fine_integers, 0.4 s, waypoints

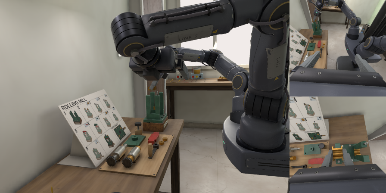R 557 -270 257, 50 -1 -86, -1 -100 0, 30. L 358 349 389, -15 -87 -47, -99 16 2, 110. Base. Camera 232 996 459, 28 -94 -19, -96 -27 -5
55654,-27040,25682,30288,-84,8188,2989,35803,34926,38877,14156,-16445,8259,11000,0,0,0

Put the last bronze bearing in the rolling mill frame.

55667,-26949,23631,30288,-85,8195,2787,35806,34928,38878,14149,-16446,8270,11000,2,-2,-1
